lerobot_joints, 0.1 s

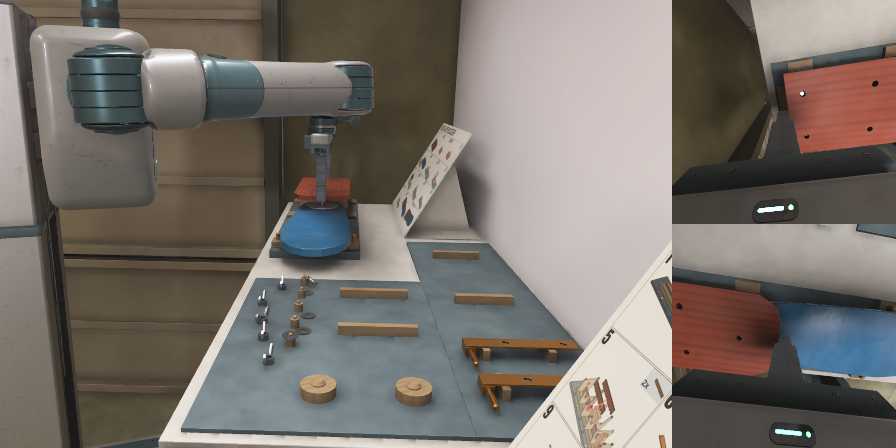R joints 92 -14 -93 71 -87 88 -74, 542 229 84, -1 -1 -100, -36 -93 2, 0. L joints 103 57 -113 76 99 -80 -4, 656 527 83, 0 1 -100, -36 -93 -1, 0. Torso joints 642. Base. Camera 110 -1104 360, 33 91 -24, 94 -33 2
{"right_j1.pos": 91.6, "right_j2.pos": -14.1, "right_j3.pos": -93.1, "right_j4.pos": 71.2, "right_j5.pos": -87.3, "right_j6.pos": 87.9, "right_j7.pos": -73.5, "right_grip.pos": 0, "left_j1.pos": 103.3, "left_j2.pos": 57.4, "left_j3.pos": -113.0, "left_j4.pos": 76.3, "left_j5.pos": 98.9, "left_j6.pos": -80.2, "left_j7.pos": -4.3, "left_grip.pos": 0, "t1.pos": 642.1, "forward.pos": 0.0, "left.pos": 0.0, "turn_left.pos": 0.0}

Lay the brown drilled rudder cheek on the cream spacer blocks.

{"right_j1.pos": 91.5, "right_j2.pos": -14.1, "right_j3.pos": -92.9, "right_j4.pos": 71.2, "right_j5.pos": -87.7, "right_j6.pos": 87.1, "right_j7.pos": -73.5, "right_grip.pos": 0, "left_j1.pos": 103.1, "left_j2.pos": 57.4, "left_j3.pos": -112.9, "left_j4.pos": 76.5, "left_j5.pos": 99.5, "left_j6.pos": -80.3, "left_j7.pos": -4.3, "left_grip.pos": 0, "t1.pos": 642.2, "forward.pos": 0.0, "left.pos": 0.0, "turn_left.pos": 0.0}
